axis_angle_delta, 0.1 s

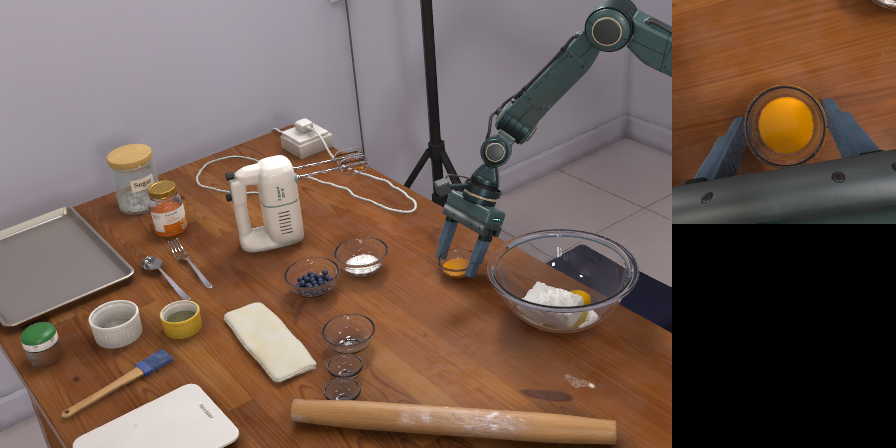R 385 -447 27, 48 0 -88, 0 -100 1, 74. Camera 1323 737 1012, -44 -75 -50, -82 56 -11

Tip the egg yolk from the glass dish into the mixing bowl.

gripper: 6.3
